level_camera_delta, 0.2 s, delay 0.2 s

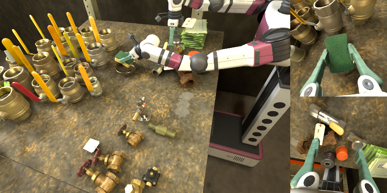R 116 509 877, 0 100 0, 34 0 94, 100. L -157 573 824, -73 58 36, 44 0 90, 49. Camera 677, -6 74 67, 100 8 0

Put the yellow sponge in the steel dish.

R500504500 L501504500500500500499
